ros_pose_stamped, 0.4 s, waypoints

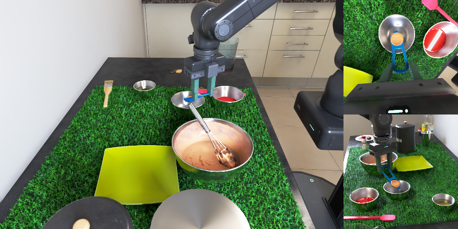R 549 86 123, 1 -2 -100, -87 -50 0, 43. Camera 588 759 509, 7 -82 -57, -100 -7 -2
pose: {position: {x: 0.5489, y: 0.0862, z: 0.1225}, orientation: {x: 0.866, y: -0.500, z: 0.010, w: 0.005}}
gripper: {position: 0.0433}

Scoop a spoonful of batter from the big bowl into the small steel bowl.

pose: {position: {x: 0.5651, y: 0.0602, z: 0.1383}, orientation: {x: 0.849, y: -0.491, z: -0.170, w: -0.097}}
gripper: {position: 0.0380}
